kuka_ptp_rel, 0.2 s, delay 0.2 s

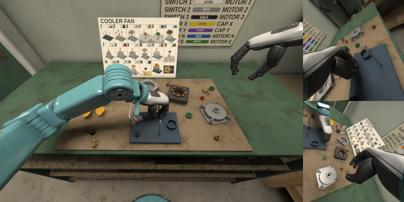R joints 149 71 -115 109 114 -66 -7, 493 -288 203, 0 0 -100, 71 70 0, 30, tips 15 24 124, 23 69 125, 6 69 125. L joints 75 22 -62 119 57 -80 24, 448 -26 39, 0 -3 -100, -50 87 -3, 4, tips 14 -37 123, 24 -56 125, 5 -57 125. Torso joints 189. Base. Head 0 48. Camera 199 0 399, 67 0 -74, 0 -100 0

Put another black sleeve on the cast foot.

R: GRIP(30.4)
L: PTP_REL {A1 0.03, A2 0.01, A3 0.14, A4 -0.14, A5 0.37, A6 -0.01, A7 -0.10}
L: GRIP(7.9)
L: SET_thumb({thumb_x -1.0, thumb_y 10.5, thumb_z 3.1})
L: SET_index({index_x 1.0, index_y -6.6, index_z 2.2})
L: SET_middle({middle_x 0.0, middle_y -6.0, middle_z 2.0})
